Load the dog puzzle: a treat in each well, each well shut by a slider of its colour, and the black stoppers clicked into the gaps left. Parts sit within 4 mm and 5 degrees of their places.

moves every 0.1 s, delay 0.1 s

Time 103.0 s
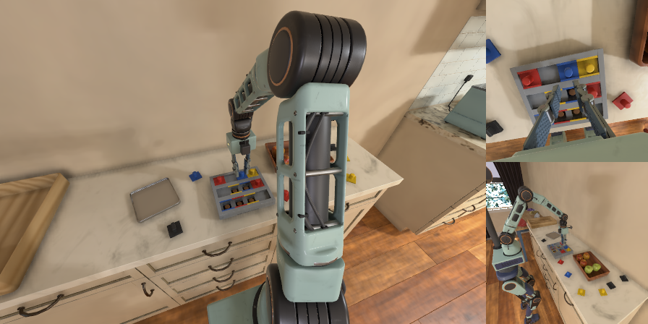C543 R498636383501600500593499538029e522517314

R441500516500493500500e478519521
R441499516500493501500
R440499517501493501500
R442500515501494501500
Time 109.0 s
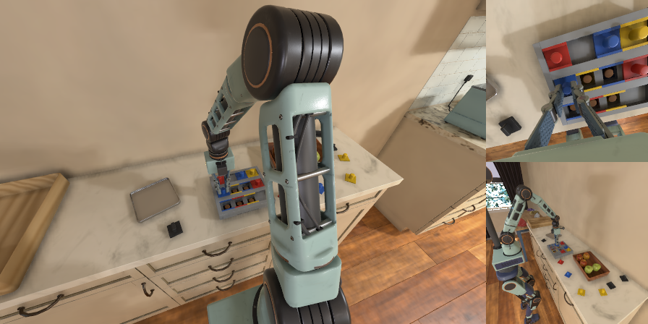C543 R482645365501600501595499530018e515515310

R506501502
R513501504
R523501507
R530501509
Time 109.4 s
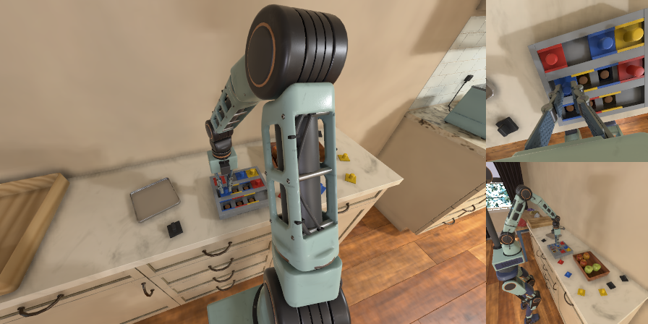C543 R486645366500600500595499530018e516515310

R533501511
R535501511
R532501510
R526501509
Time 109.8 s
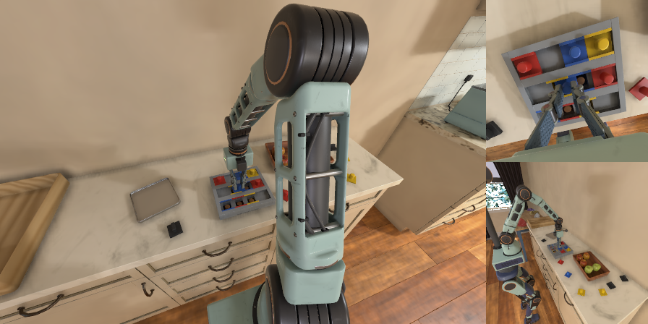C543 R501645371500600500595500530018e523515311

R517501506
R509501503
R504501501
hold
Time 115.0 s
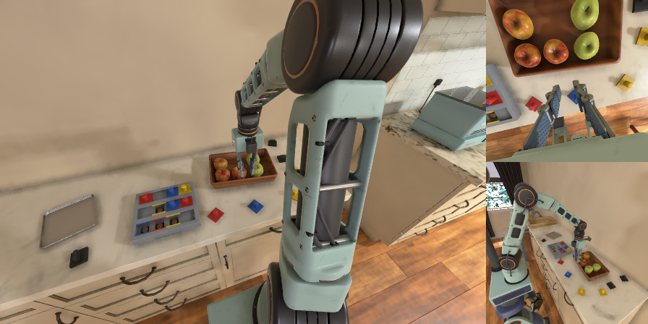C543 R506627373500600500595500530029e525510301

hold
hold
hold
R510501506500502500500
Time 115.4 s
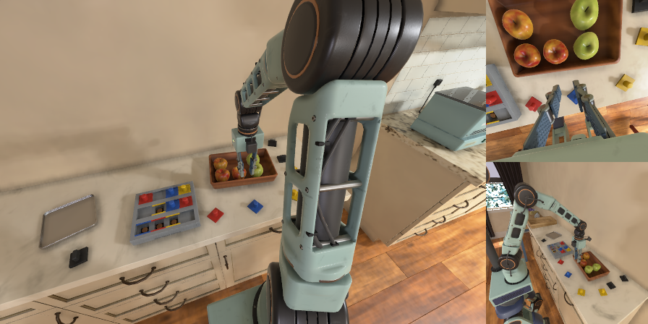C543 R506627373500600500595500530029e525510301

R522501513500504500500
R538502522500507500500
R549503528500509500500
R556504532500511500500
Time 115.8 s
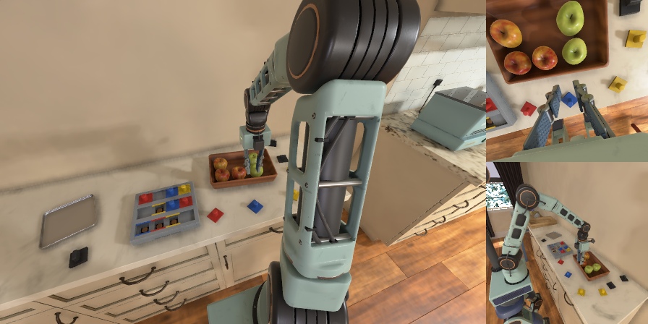C543 R515627378501600500597499524029e527511304

R557504533500511500500
R557506533500511500500
R557508532500511499500
R555512531501510499500
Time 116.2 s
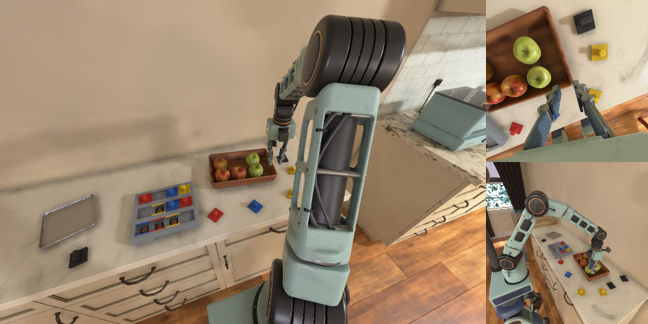C543 R543630394500600499600500506029e537521318

R549515529501509500500
R538518522501508500500
R525519515501505499500
R511514507501502499500
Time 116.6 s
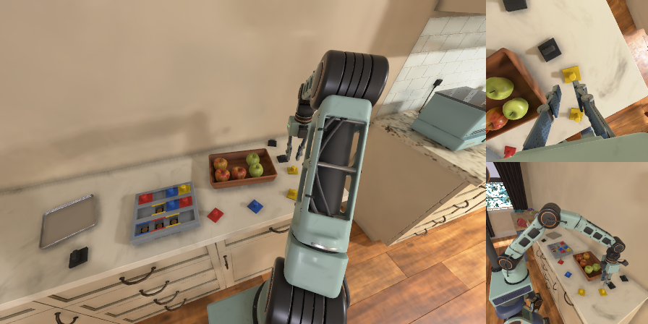C543 R561636403499600499600500494029e544529326

R503510502
hold
hold
hold
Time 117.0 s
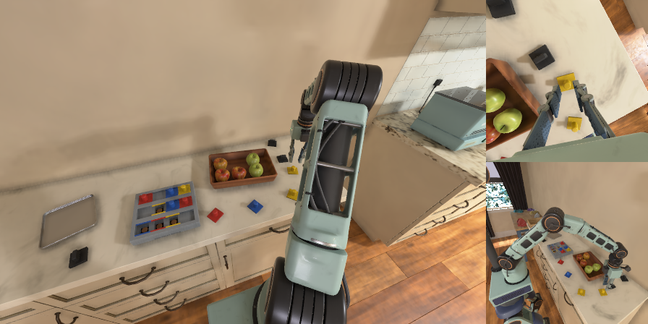C543 R564640405500600499600500492029e545532329

hold
R499511496
R498521492500499500500
R499525494
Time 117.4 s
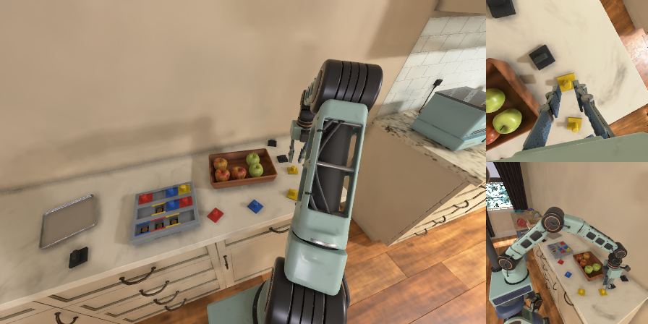C543 R564642405500600500600500492029e545532329

R500522498
R500515500
R499507500500500500480
hold
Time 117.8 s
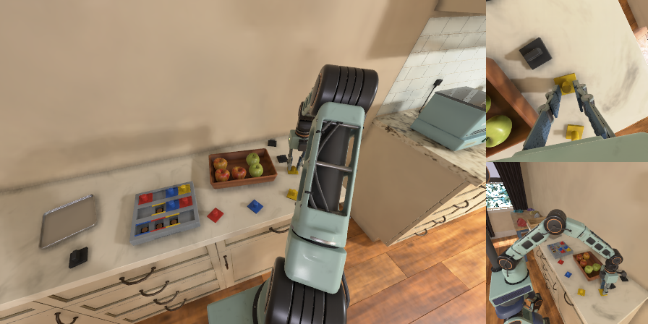C543 R563651403500600499600500493029e546535331

hold
hold
hold
hold
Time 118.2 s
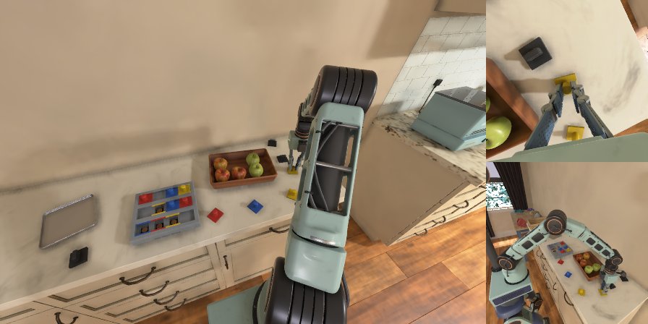C543 R563651403500600499600500493019e546535331

R500498500
R499488500
R495477498
R482465493500499500500
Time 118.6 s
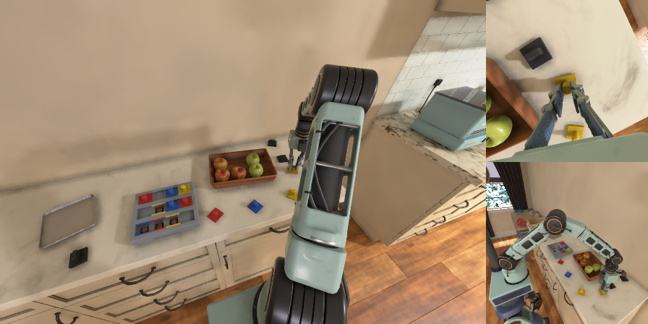C543 R563649403500600500600500493018e545534330

R469458487500497500500
R458456483500497500500
R453463480500497501500
R447477478500496501500e483479474
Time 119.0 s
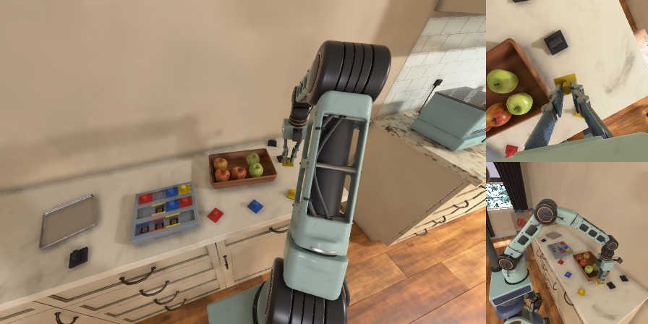C543 R551633398501600501600500496018e539523320

R441489476500495501500
R439496475500496501500
R438499475500496502500
R439500475500495502500
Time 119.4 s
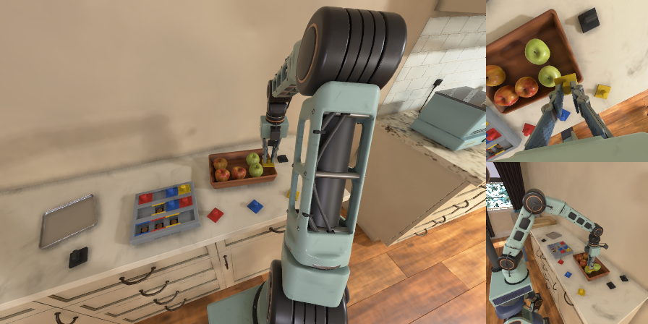C543 R526626388500600502600500502018e530514309

R440500475500495502500
R439500475500496502500
R438500475500496502500
R439500475500496501500
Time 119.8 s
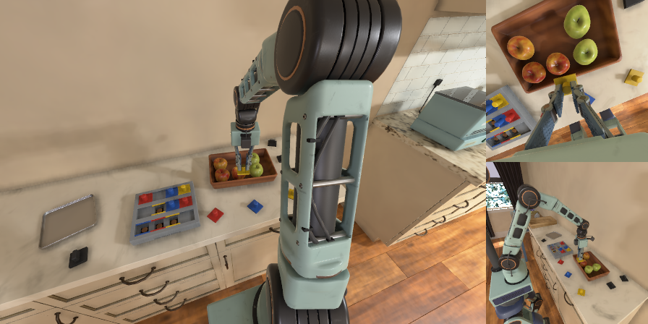C543 R496626376497600503600503510018e520511302

R439500475500495501500
R439500474500495502500
R439501474501496502500
R439502474501496502500
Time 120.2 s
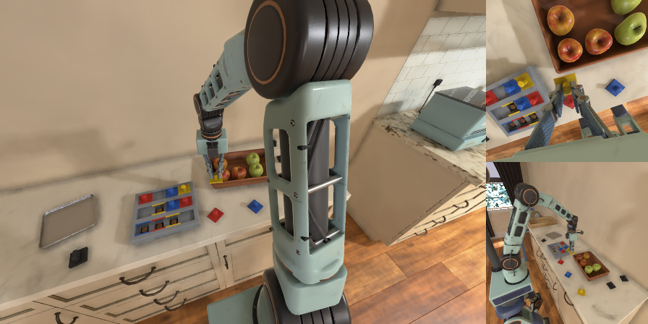C543 R473626367496600503599504516018e515510300

R438503475500495502500
R439505476500495502500
R439507475500495502500
R439507475501496502500
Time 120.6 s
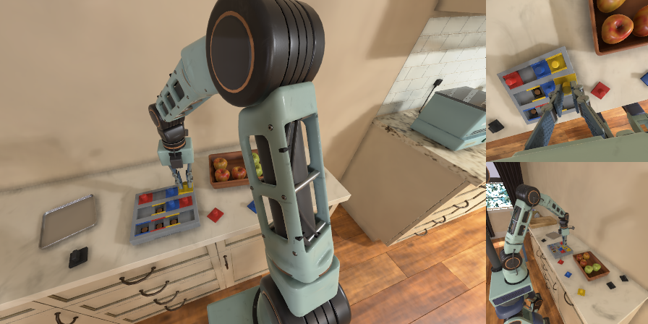C543 R446627356494600504597505522018e505513301

R441506476501496502500e474512507
R445506477501496502500
R452507480500496502500
R467510486
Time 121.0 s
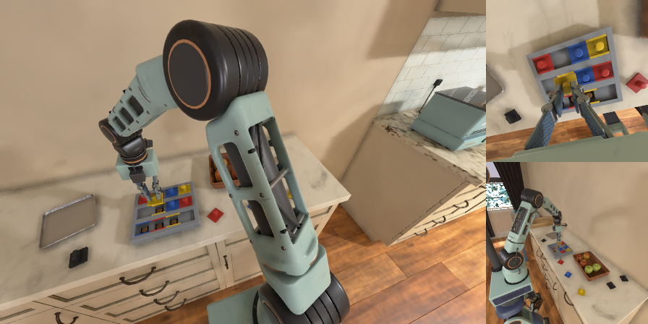C543 R420630346492600504596506529018e492519304

R482513493500499502500
R493511498
R498507499
R500503500
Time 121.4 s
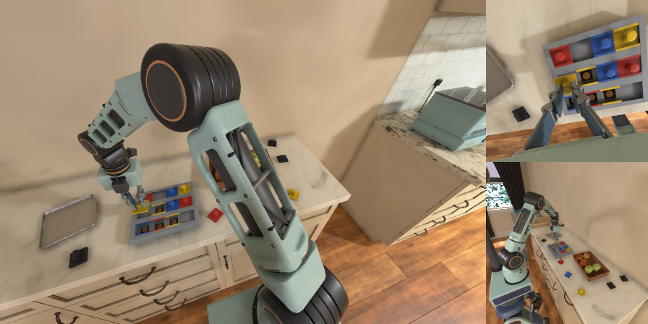C543 R410635341490599504595508531018e486523306

hold
hold
hold
R500506500
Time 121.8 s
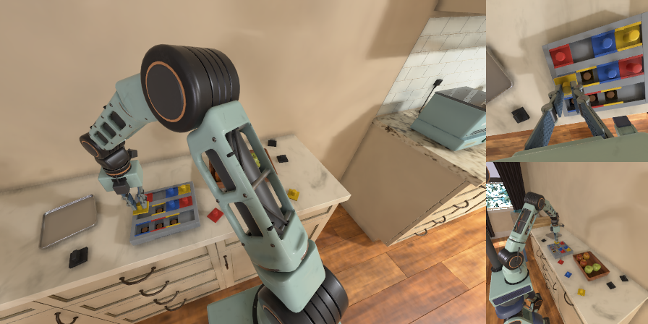C543 R410636341490599504595508531018e486523306

R500512500501499500500
R500513500
R500510499
R500507499
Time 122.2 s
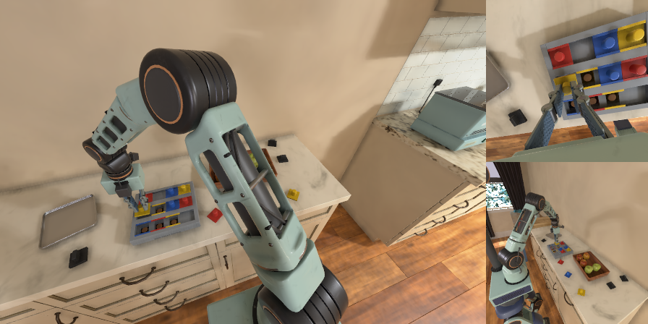C543 R410640341490599505594508532018e484524307

R500505499499500500500
R500503500496500499500
R500502502494500498500
R500503502496500496500
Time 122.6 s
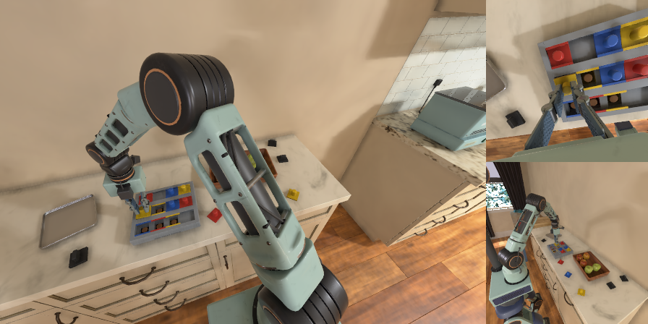C543 R410642341491600501595508532018e483527310

R500504501500500496500
R498505499502500495500
R498507499502500494500
hold
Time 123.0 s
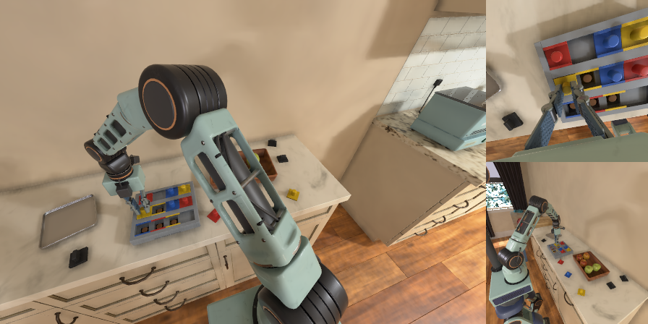C543 R410644342498600500595502531018e479530310

R500502500501500499500
hold
hold
R508501503
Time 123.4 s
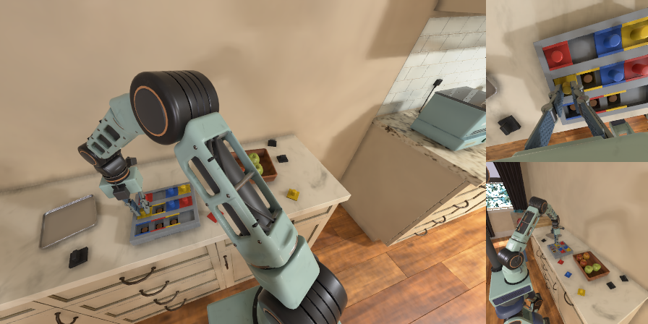C543 R410645342500600501595500531018e478530310

R516501506
R525501508
R527501509
R521501507
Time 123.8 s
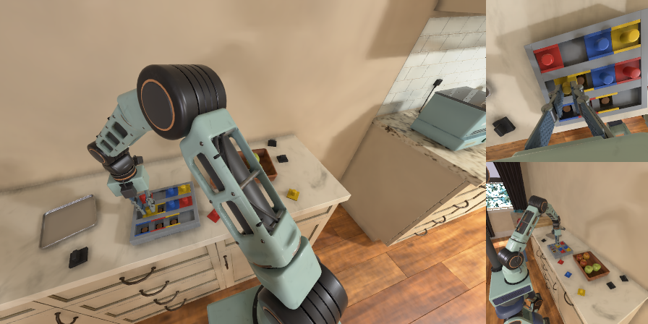C543 R416645344500600501595500531018e482528310

R511501504
R504501501
hold
hold
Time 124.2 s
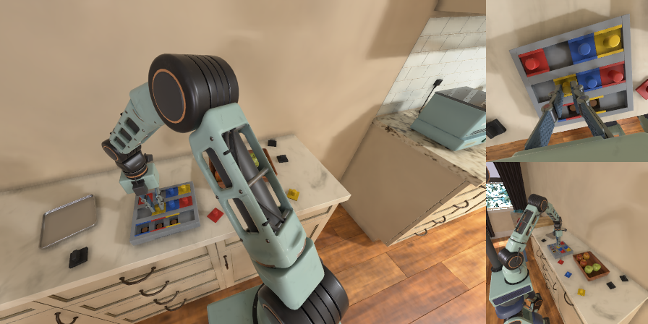C543 R422645345500600501595500531018e485526310

R500501500499500499511
hold
R500501500500500500500
hold
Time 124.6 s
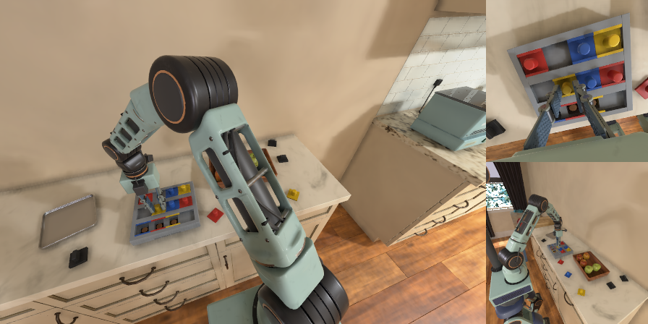C543 R422645345501600500595499531030e485526311

R500493500
R500483500
R508478501500503500500
R524482503500508500500
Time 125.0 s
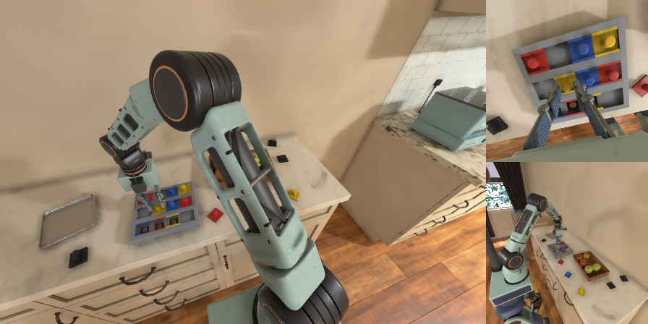C543 R422641345500600500595499531029e486525309

R542489506500513500500
R555495506500517500500
R562498507500520500500
R565499507499521499500
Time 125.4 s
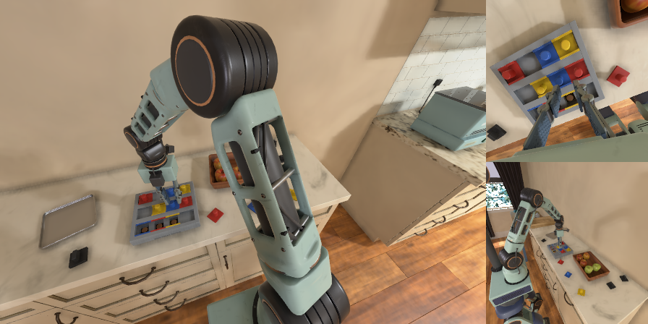C543 R445637348500600501600500505029e500515302

R565499507499521499500
R564500507500521499500
R565500508500521499500
R565499507500521499500
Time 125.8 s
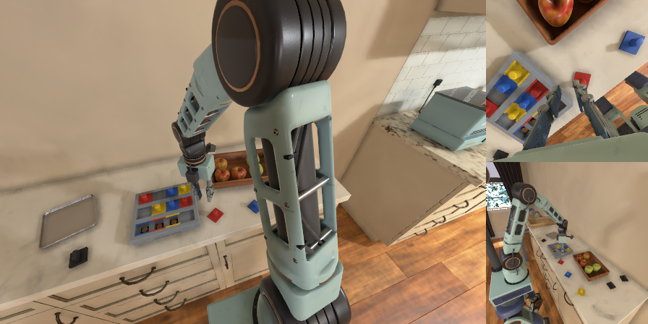C543 R474636351500600500596500474029e511509296

R565499507500520499500
R565499507500520499500
R564499508500520499500
R559499507499519499500
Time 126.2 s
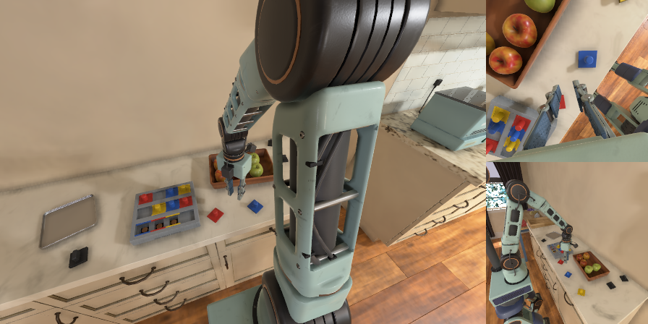C543 R499636353500600500586500448029e517507292

R549502505499516499500
R535508504500511499500
R520511503500507499500
R508510501
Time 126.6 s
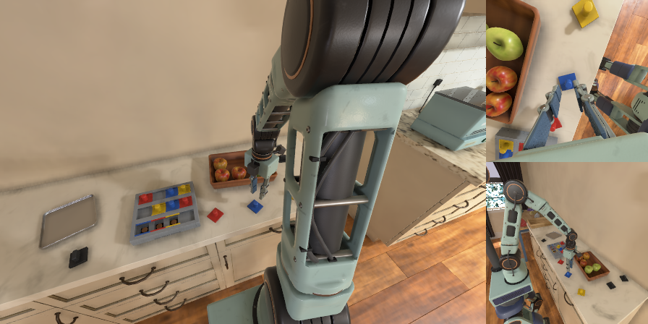C543 R518638355500600500573500432029e522507292

R502506501
R500503500
hold
hold
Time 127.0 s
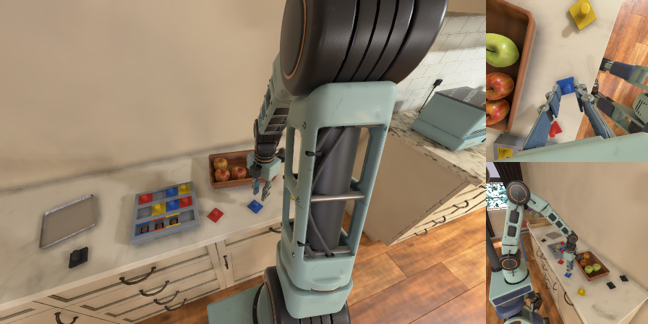C543 R519640355501600499572499431029e522508294

hold
R493504496501499500500
R488510493
R489518494e500504510
R494523496
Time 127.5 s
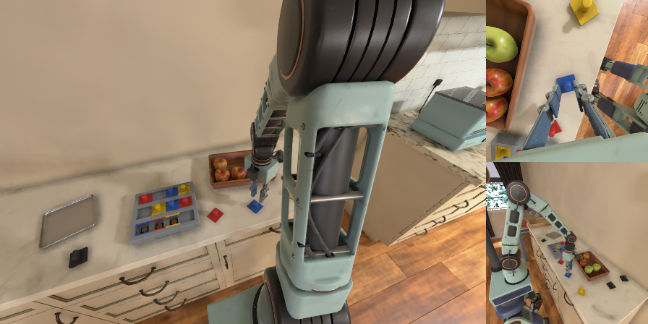C543 R516642354501600500573500431029e521508295

R498520498
R499513499
R500507500
R500503501500499500480
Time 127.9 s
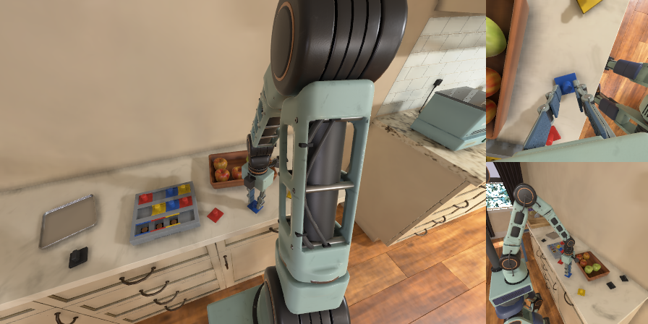C543 R515651353501600500573500431029e521510301

R500501500
R500500500500500500500
hold
R500500500
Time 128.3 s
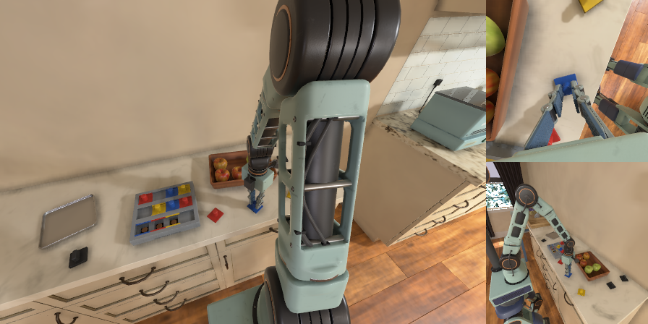C543 R515651353501600500573499432019e521510301

hold
R500498500
R498489499500499500500
R493480498500497500500
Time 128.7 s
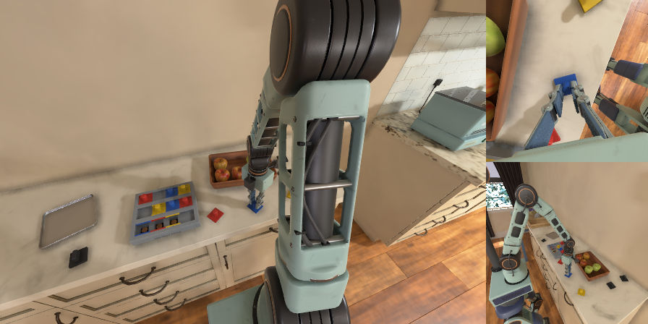C543 R515650353501600500573499432018e521510300

R477479494500489499500
R460482490500481498500
R447484487500476497500
R442484485500473497500
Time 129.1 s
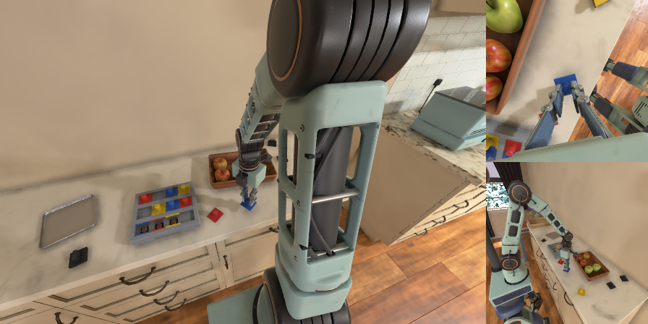C543 R505643350502600501583499444018e519507293

R440484484500471497500
R439484485500471498500
R439487485501471498500
R440490485501471498500
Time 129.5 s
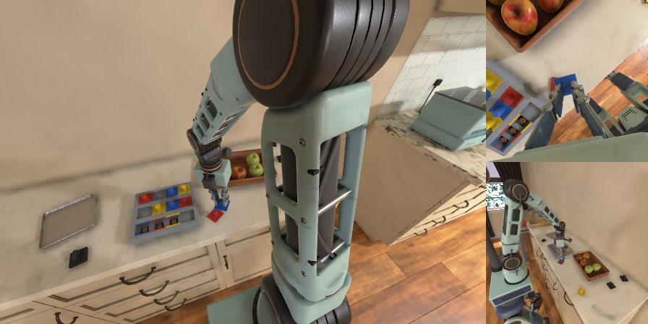C543 R476635343507600504599493489018e511507289

R445492485501474499500
R453496488501478499500
R468504492501484500500
R481510495501491500500
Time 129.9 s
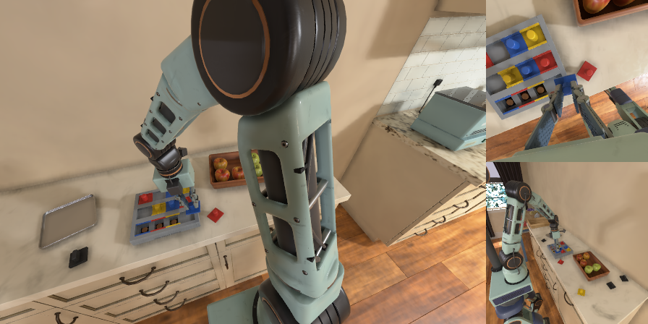C543 R455632338508599508597490522018e505509291

R492510498500496501500
R498507500
hold
hold
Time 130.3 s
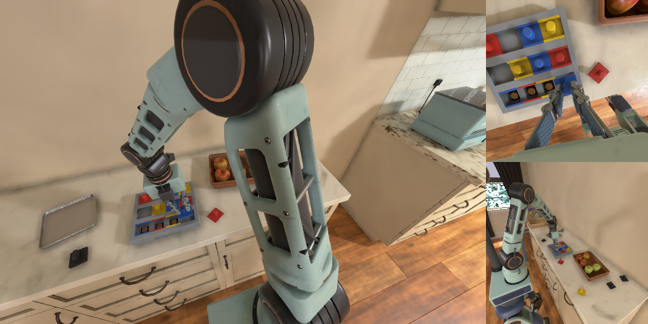C543 R450636337507599509595490531018e502510294

hold
hold
R500506500
R500512500
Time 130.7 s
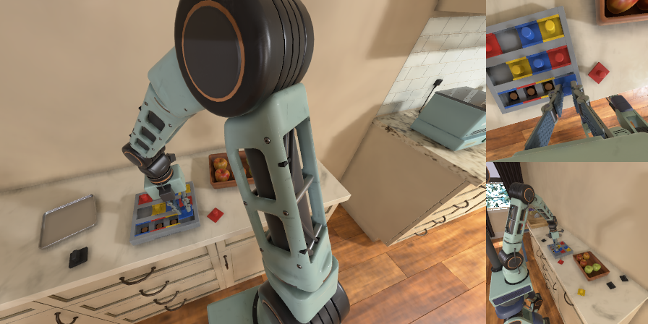C543 R450636337507599509595491531018e502510294

R500513501
R500510500
R500507499
R501504498
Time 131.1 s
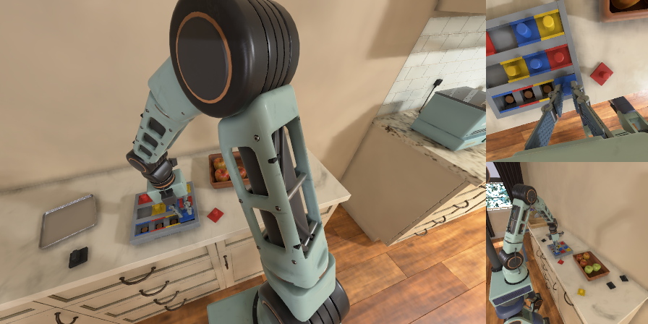C543 R450641337507599509595491531018e500512296

R500502500497500499500
R499502502494500498500
R499504502494500500500
R500504501497500503500
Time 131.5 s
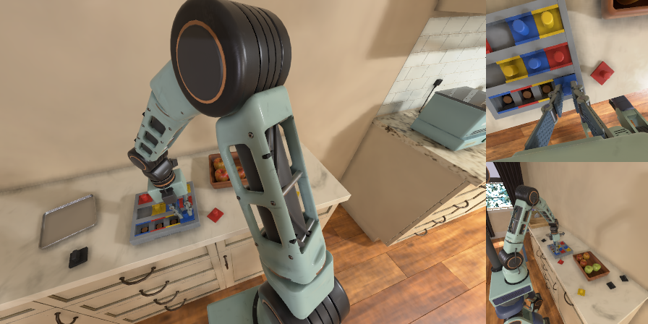C543 R450643337509600504595491531018e499514299

R501505500498500505500
R502507500498500506500
R502505501
hold
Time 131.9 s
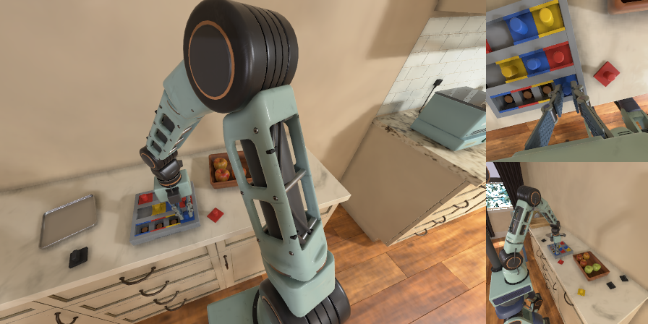C543 R450645338501600500595499531018e501514301

R500501500500500500500
hold
R499501500
R493501498
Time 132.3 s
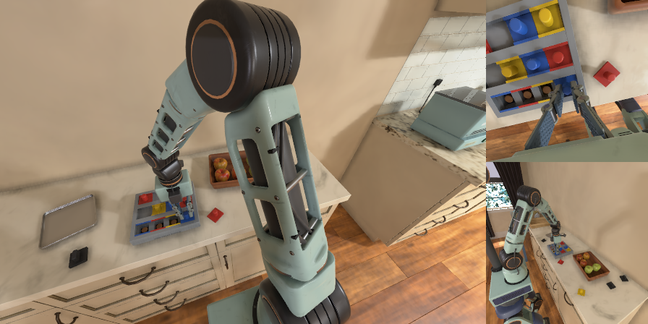C543 R451645338501600500595499531018e501514302

R484501495
R475501491
R468501489
R463501488
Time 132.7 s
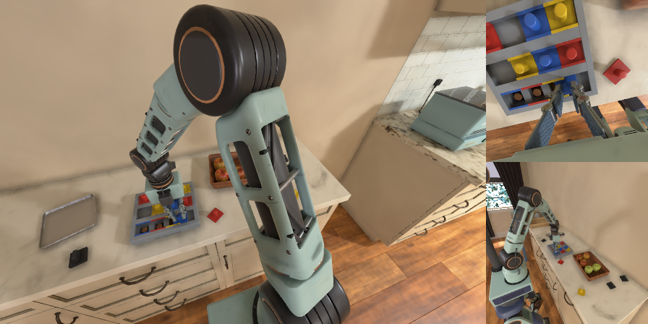C543 R443645335501600500595499531018e498515302

R462501488
R461501487
R462501487
R465501488e481512504
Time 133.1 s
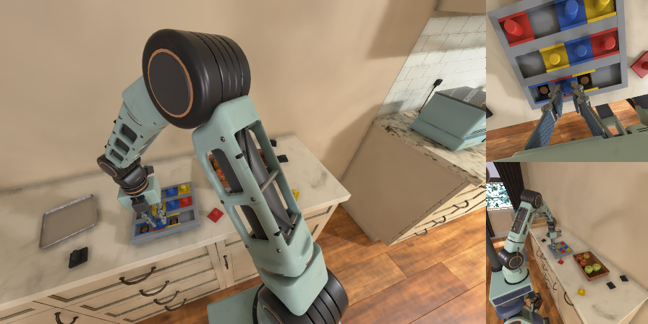C543 R426645330501600501595498531018e489519303

R469501490
R478501493
R488501496
hold
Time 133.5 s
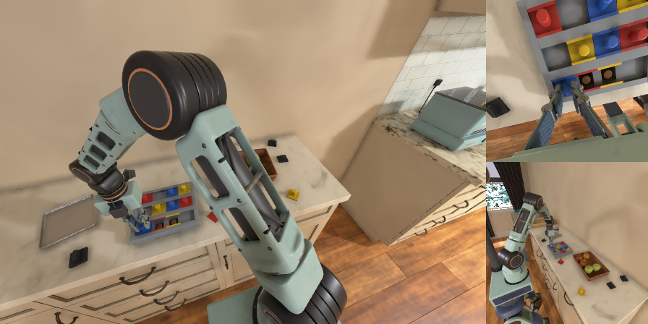C543 R415645326501600501595499531018e481524303

hold
hold
R500501500500500500511
hold
hold
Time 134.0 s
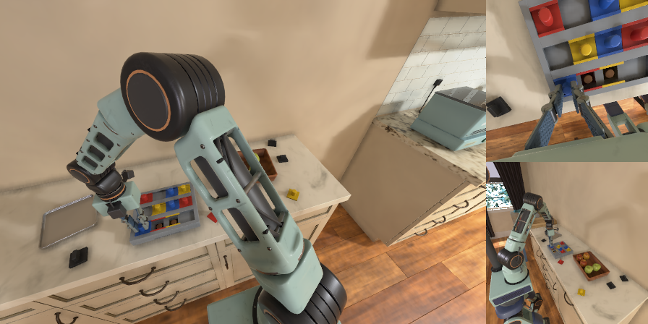C543 R414645326501600501595499532022e481524303

hold
R500494501
R500485501
R507480502500498500500
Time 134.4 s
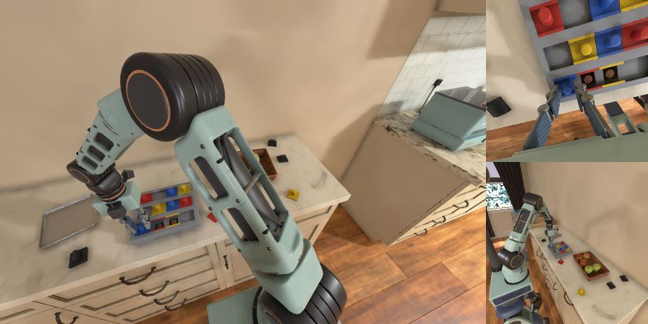C543 R414643326501600501595499532029e482523303

R520481506500494500500
R535487511500490500500
R547494516500486500500
R555498519500484500500
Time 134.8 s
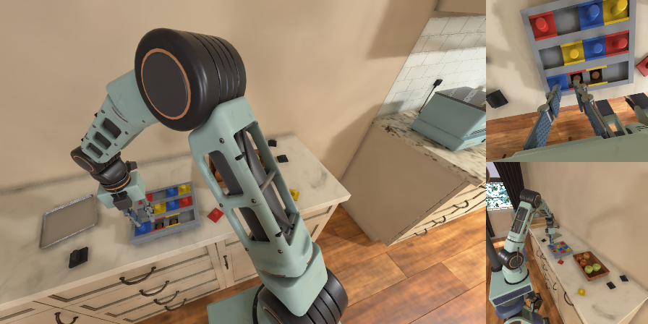C543 R423637329501600501592499539029e490518301

R558499519499483500500
R559500519499482499500
R558500519500482499500
R555499518500484499500
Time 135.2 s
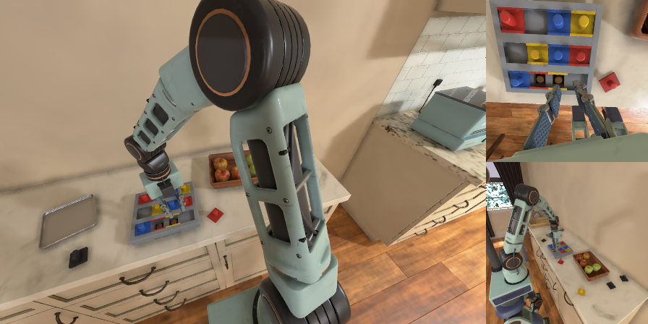C543 R451636338500600500577500564029e508511298

R551499517500485499500
R541503514500487499500
R529508509500491499500
R516510505500495499500
